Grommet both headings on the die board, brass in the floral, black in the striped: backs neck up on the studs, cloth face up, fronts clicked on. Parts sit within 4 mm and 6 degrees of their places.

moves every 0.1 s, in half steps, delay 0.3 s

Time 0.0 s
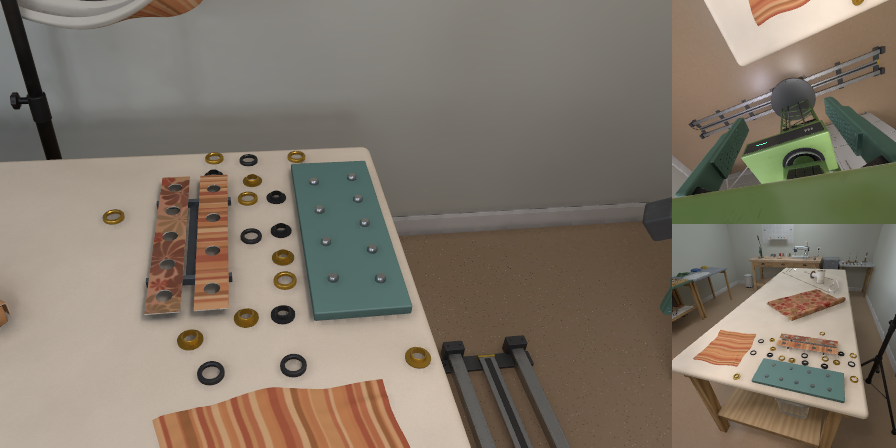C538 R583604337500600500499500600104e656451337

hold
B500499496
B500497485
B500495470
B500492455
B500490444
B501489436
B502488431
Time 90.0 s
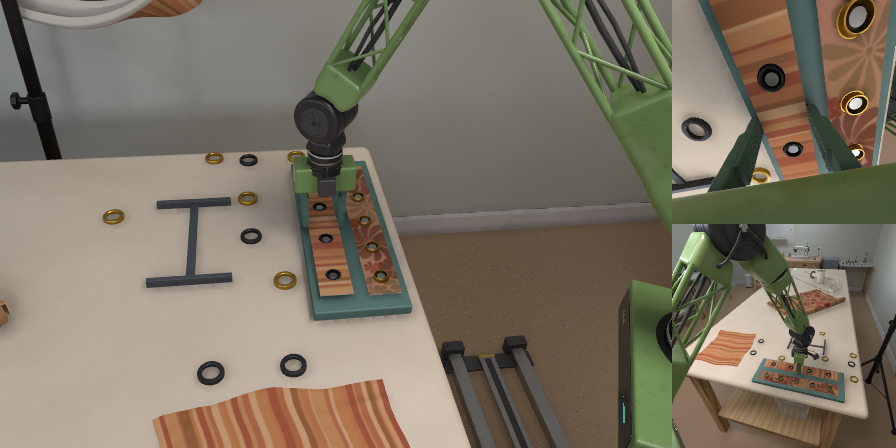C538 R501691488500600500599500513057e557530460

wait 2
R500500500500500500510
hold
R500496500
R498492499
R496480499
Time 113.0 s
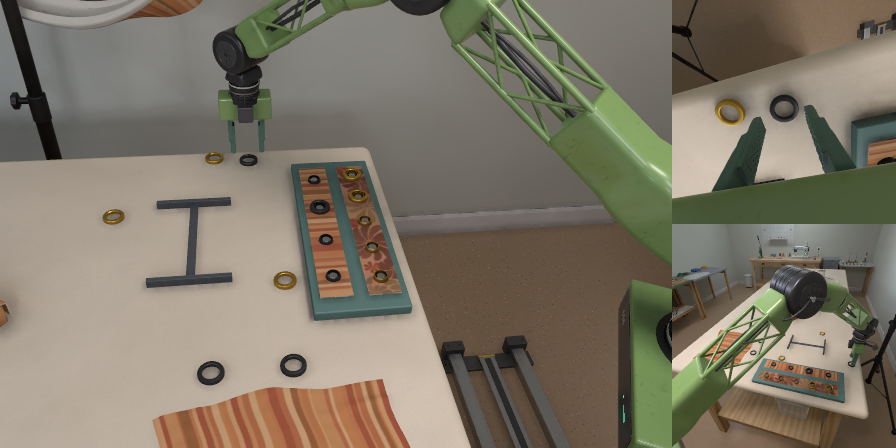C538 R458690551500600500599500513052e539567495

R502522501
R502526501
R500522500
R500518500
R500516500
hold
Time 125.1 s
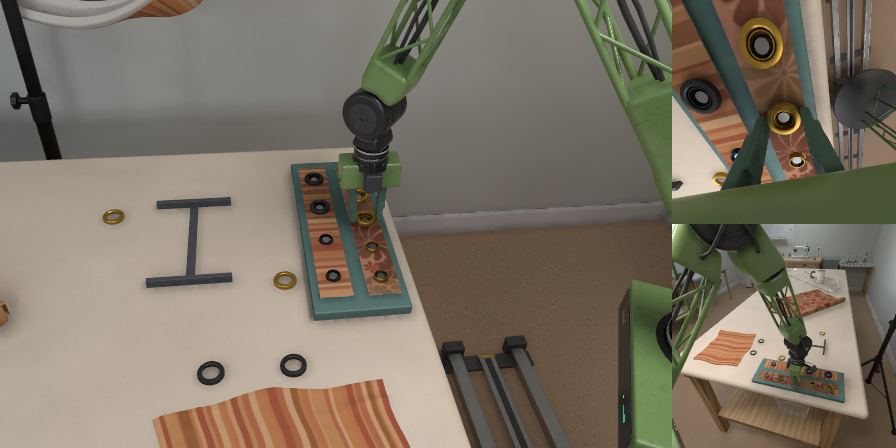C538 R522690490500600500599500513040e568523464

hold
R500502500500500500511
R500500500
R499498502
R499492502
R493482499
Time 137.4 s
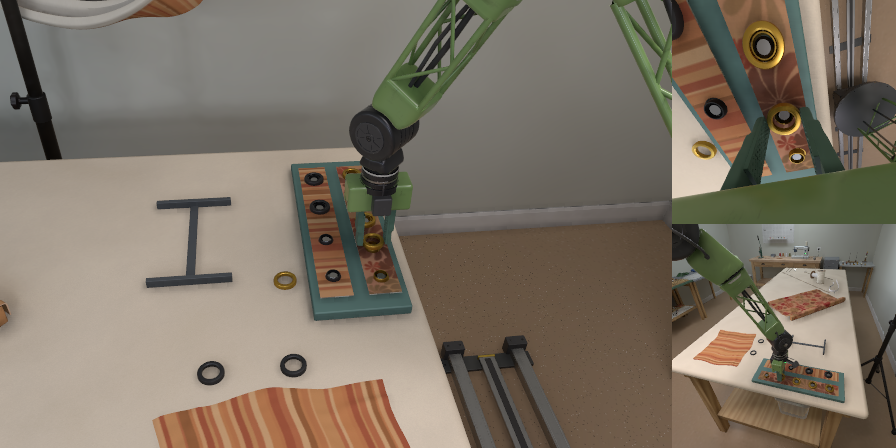C538 R524688470500600500599500513040e576527434

R500510500
R500510500
hold
hold
R500502500500500500511
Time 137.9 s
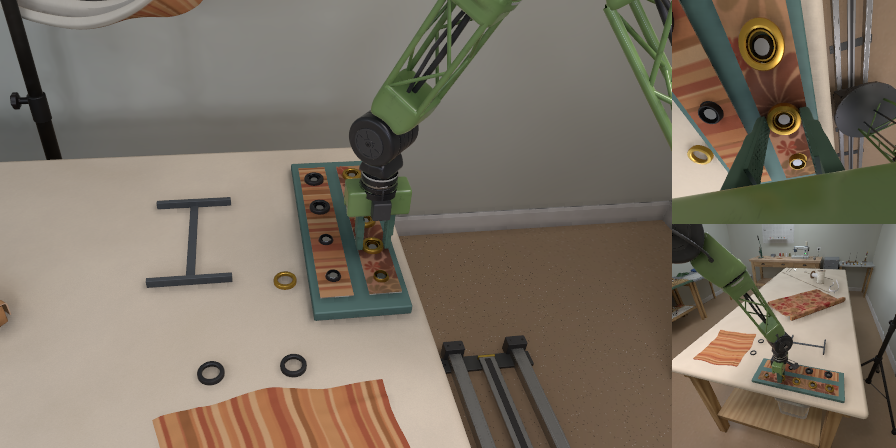C538 R524690470500600500599500513040e574529435

hold
R500500500
R498494499
R498480493
R493470484
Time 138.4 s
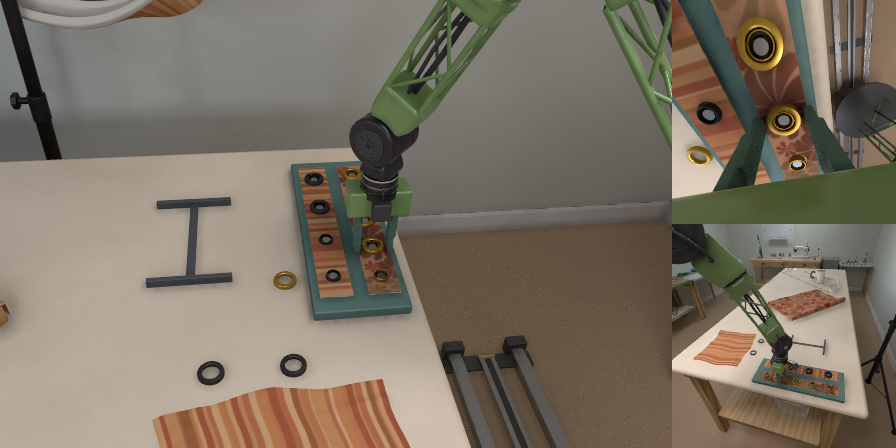C538 R524691470500600500599500513052e574529435

R477472455
R462482427
R452492411
R452496408
R450498407
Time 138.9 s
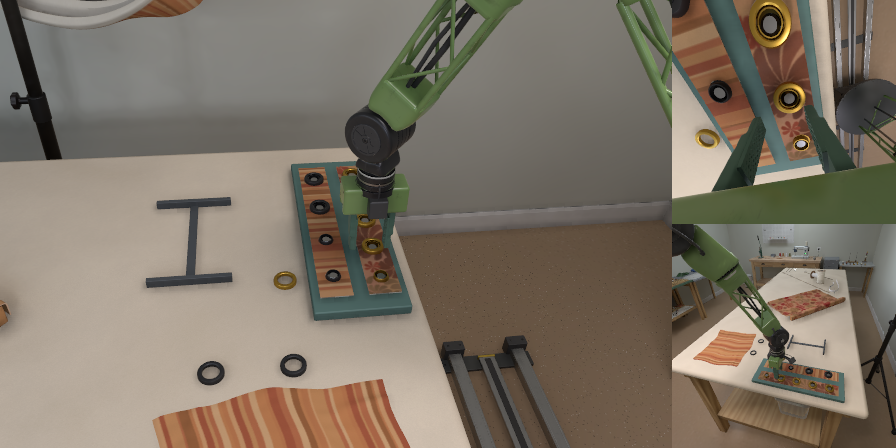C538 R521685463500600500599500513052e575526430

R450500407
R452500408
R452500408
R450500407
R452502408
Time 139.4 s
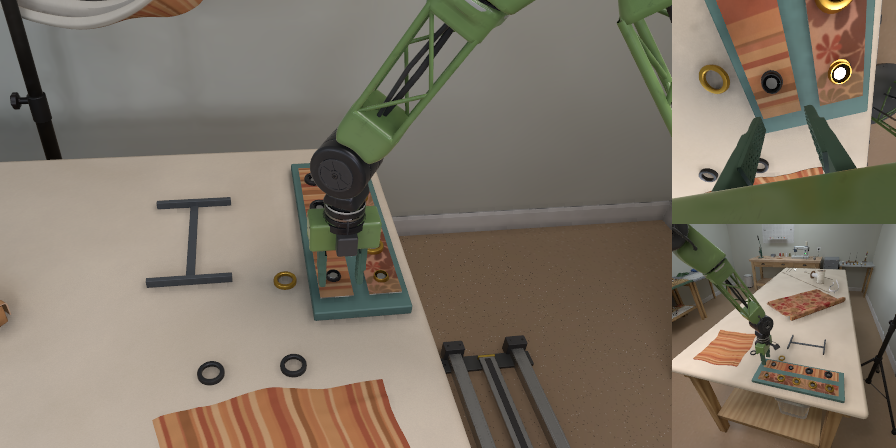C538 R507684438500600500599500513052e567525414

R453506409
R457510417
R467520439
R480524465
R492518485
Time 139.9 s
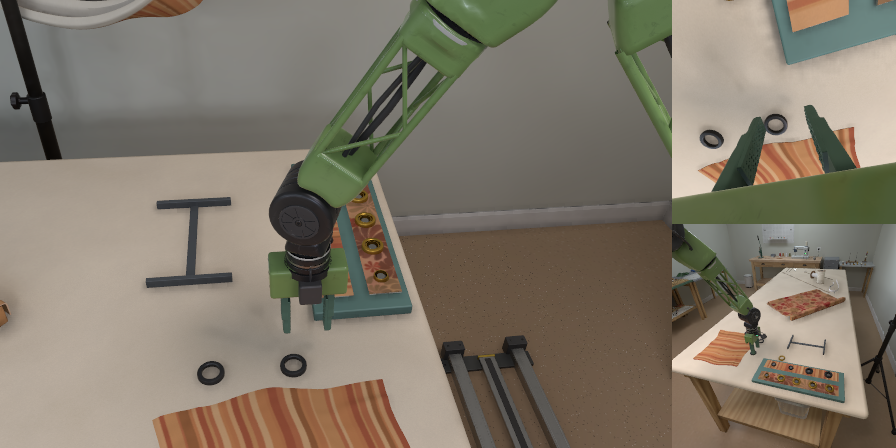C538 R494685412500600500599500513052e559527398

R498514496
R502508501
R502504501
hold
hold
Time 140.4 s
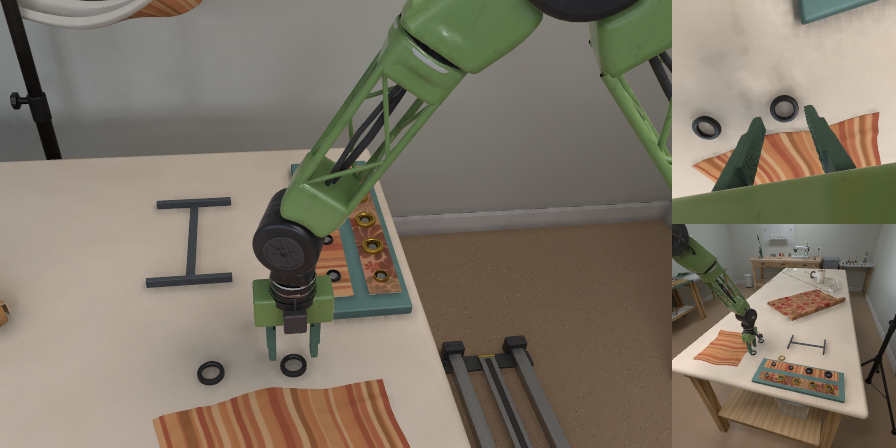C538 R490690405500600500599500513052e554531392

hold
R500510500
R498522499
R498526499
R501522498
R503518500
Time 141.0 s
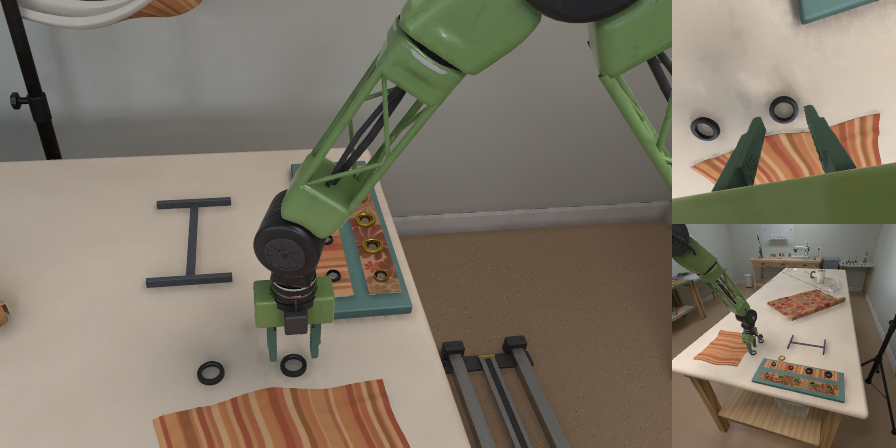C538 R490691405500600500599500513052e553531393

R500516500
hold
R500502500
hold
hold
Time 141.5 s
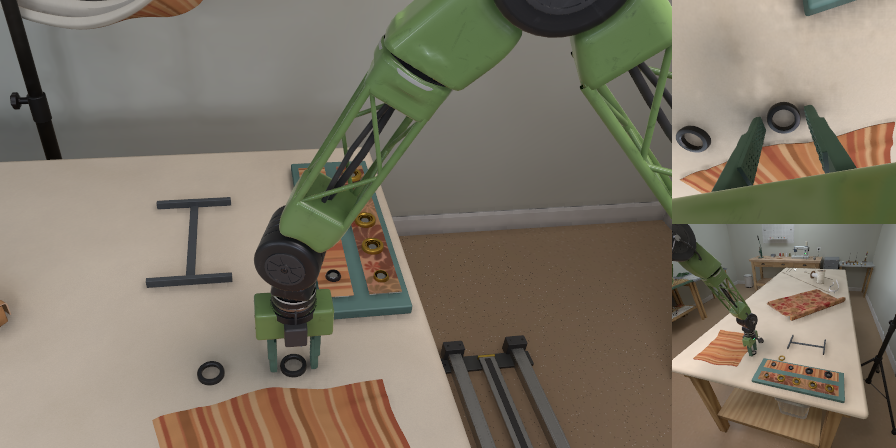C538 R490697405500600500599500513052e549535393

R500500500500500500482
hold
hold
hold
hold
R500500500500500500492
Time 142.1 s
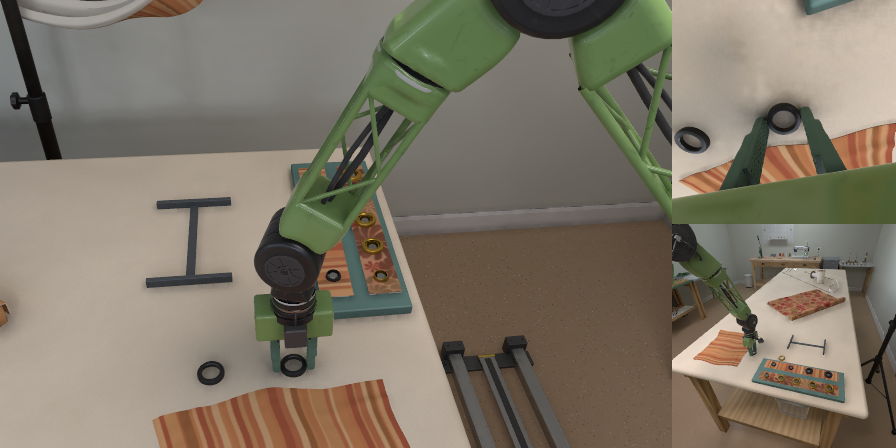C538 R490697405500600500599500513041e549535393

R500490500
R500470500
R506452515
R515444544
R524452572
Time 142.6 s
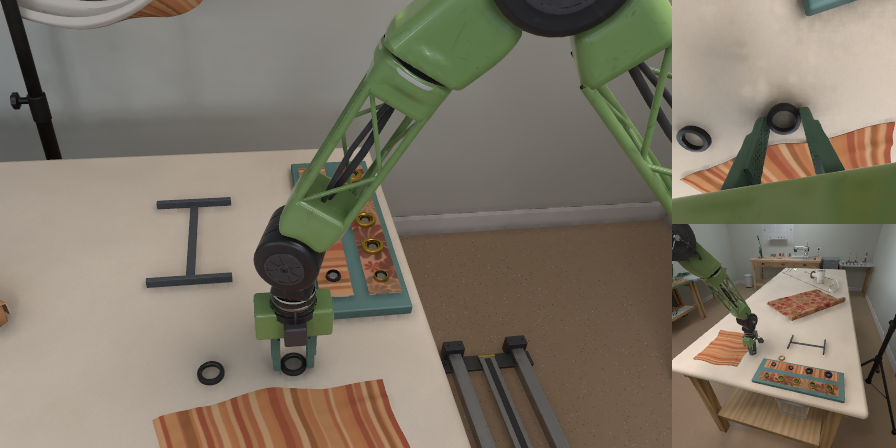C538 R490695405500600500599500513040e549534393

R531472588
R532490599
R534498603
R534502601
R533504598
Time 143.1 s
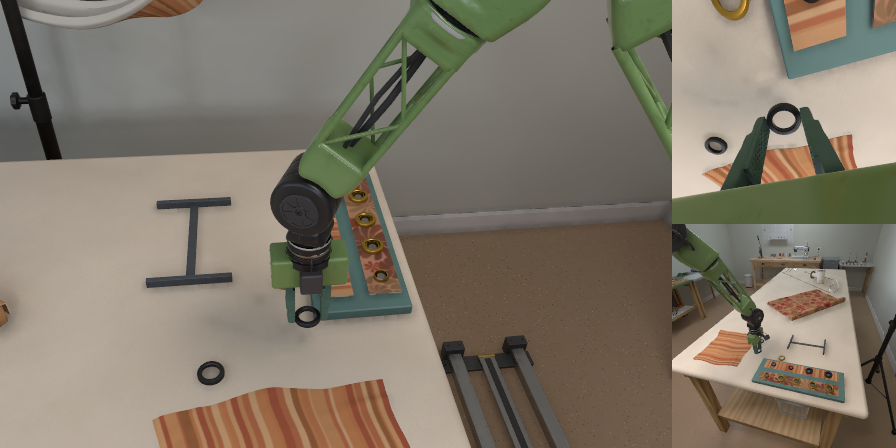C538 R496684422499600499599501513040e560527401

R529506584
R521508559
R512510533
R504510514
R499508502
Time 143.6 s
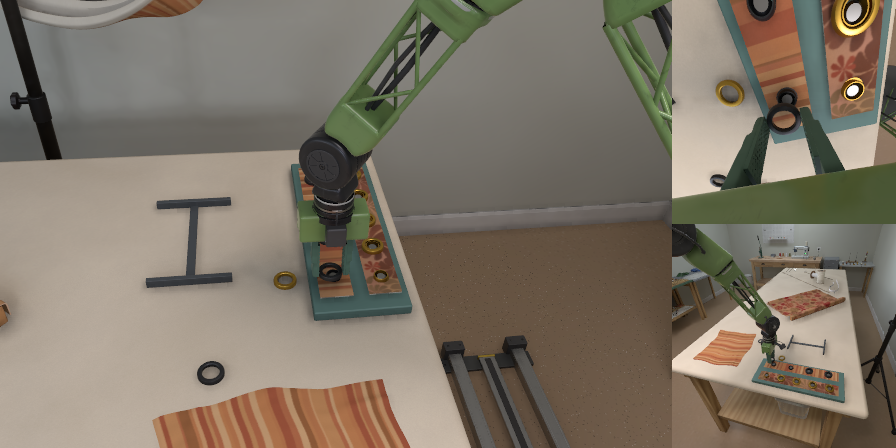C538 R505685448499600499599501513040e565528417

R500506497
hold
R500502500
hold
hold
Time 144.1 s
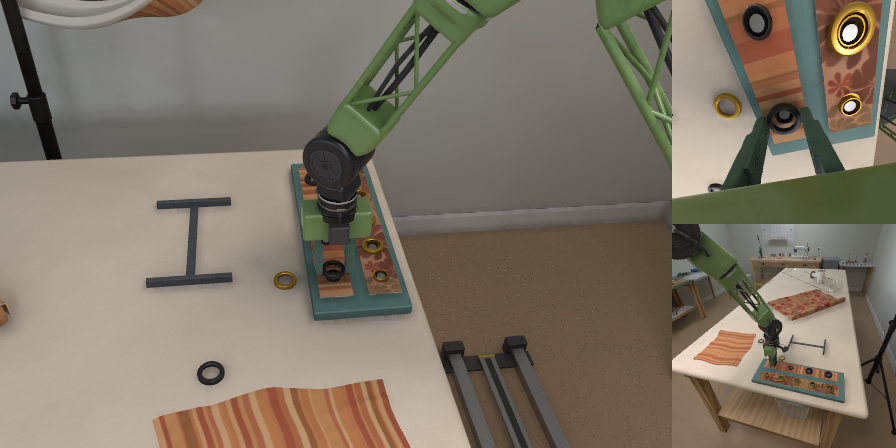C538 R506687450500600500599500513040e565529420

hold
R500504500
R500508500
R498510499
R498512499
R500512500
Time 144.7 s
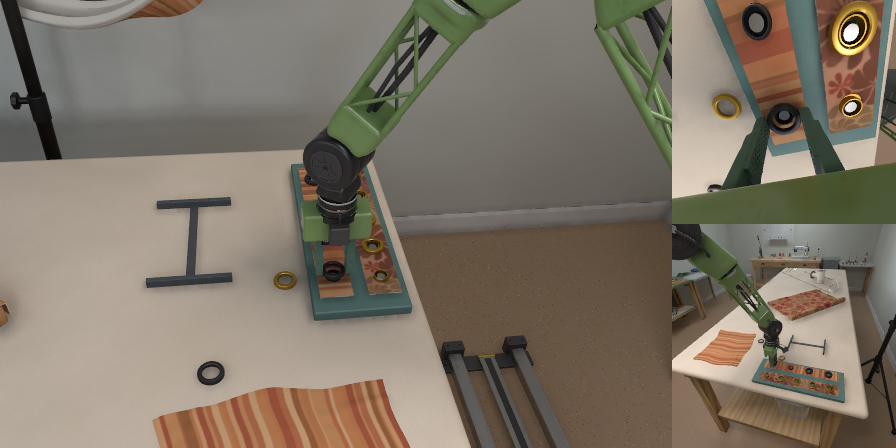C538 R506688450500600500599500513040e565529421

R502510501
hold
hold
R500502500500500500511
hold
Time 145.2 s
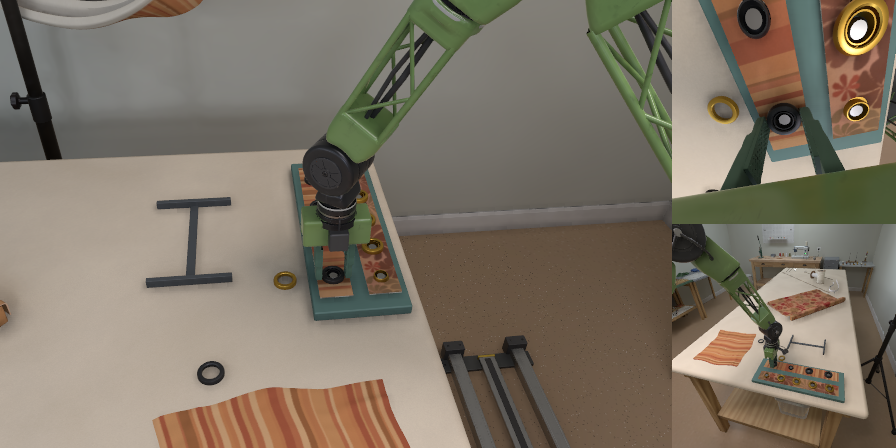C538 R506691450500600500599500513040e563531421

R500500500
hold
hold
R498496499
R497488497
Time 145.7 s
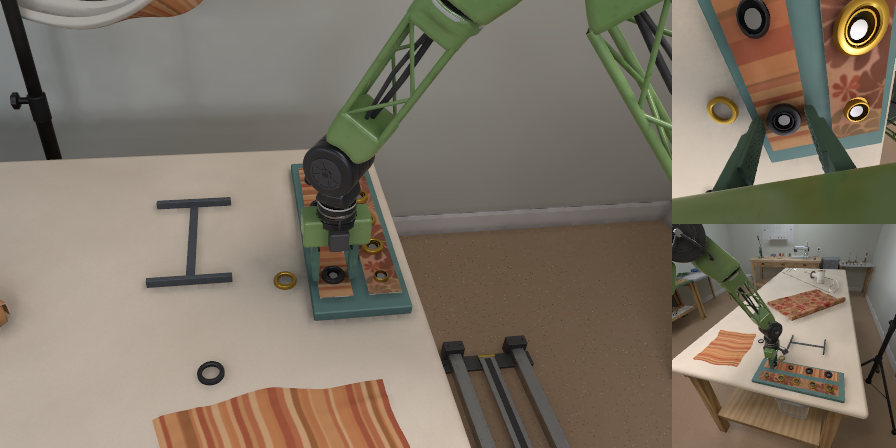C538 R506691450500600500599500513052e563531421

R494476495
R481472479
R459476456
R442486439
R434494430
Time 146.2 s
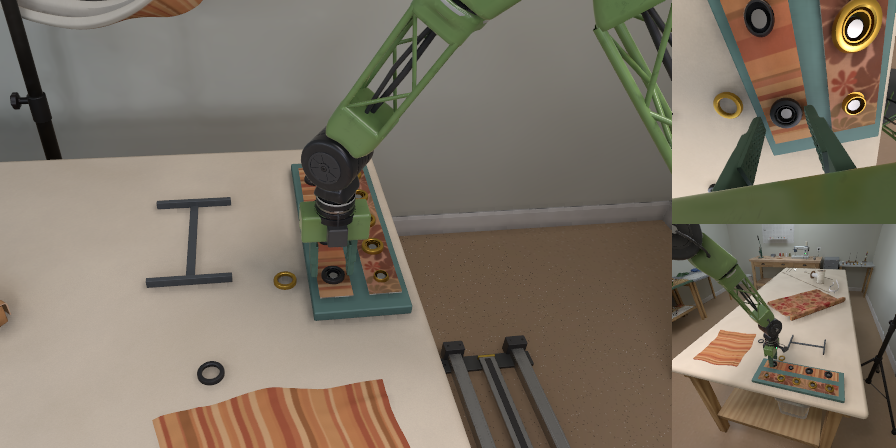C538 R504687449499600500599501513052e564530420

R432498428
R432500428
R432502428500500500500
R432500428
R431500430
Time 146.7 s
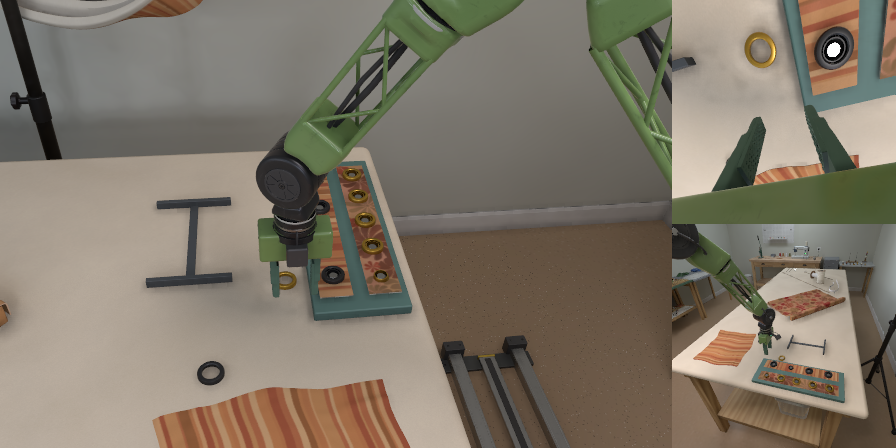C538 R488684431500600500599500513052e558531409

R431500430
R432504428
R437510432
R448518447
R467522465
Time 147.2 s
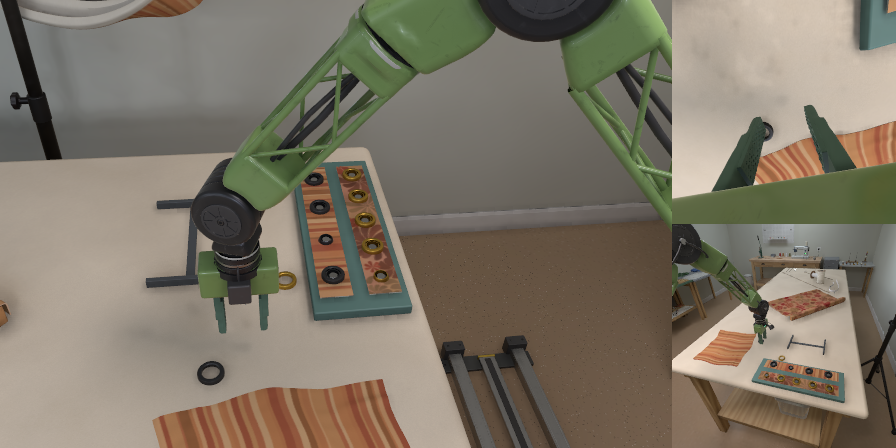C538 R468684412500600500599500513052e548537396

R483520483
R494516495
R500510500
R502504501
R500504500
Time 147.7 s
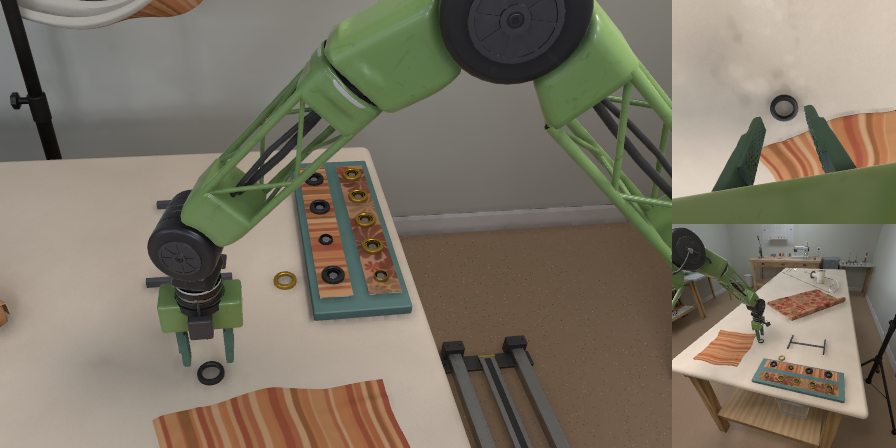C538 R458689401500600500599500513052e539544389

hold
hold
hold
R501510498
R501520498
R500524500
